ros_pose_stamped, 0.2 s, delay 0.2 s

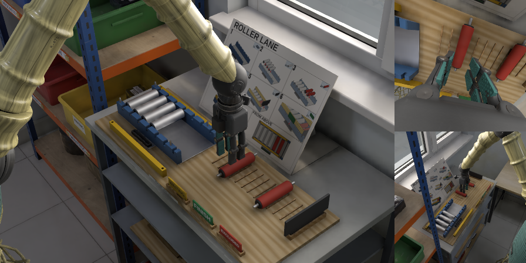R 599 -514 94, 0 0 -100, -29 -96 0, 36. Camera -384 -1183 1128, 61 48 -63, 59 -81 -5
pose: {position: {x: 0.5995, y: -0.5136, z: 0.0943}, orientation: {x: -0.989, y: 0.145, z: 0.001, w: 0.002}}
gripper: {position: 0.0362}

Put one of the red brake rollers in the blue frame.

pose: {position: {x: 0.6055, y: -0.5140, z: 0.0888}, orientation: {x: -0.989, y: 0.145, z: 0.001, w: 0.002}}
